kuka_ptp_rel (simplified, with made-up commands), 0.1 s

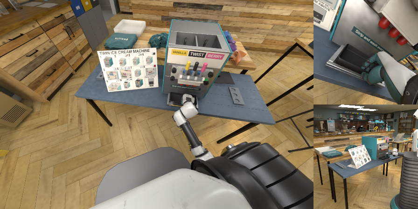R joints -6 15 110 -22 -58 50, 440 -375 763, 25 -14 -96, 77 -56 29, 3, tips 14 38 123, 24 55 126, 5 56 125, -10 43 56, -22 42 51. Torso joints 299. Base. Head -20 52. Camera 94 -29 1387, 53 -21 -82, -34 -94 2

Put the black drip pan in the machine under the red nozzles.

PTP_REL {A1 0.05, A2 0.11, A3 0.54, A4 0.23, A5 -0.55, A6 -0.23}
GRIP(30.7)
SET_thumb({thumb_x 0.1, thumb_y -3.9, thumb_z 0.2})
SET_index({index_x -0.1, index_y 1.5, index_z 0.1})
SET_middle({middle_x 0.3, middle_y 0.9, middle_z 0.2})
SET_ring({ring_x 0.0, ring_y -0.1, ring_z 1.2})
SET_little({little_x 0.0, little_y -0.1, little_z 1.6})
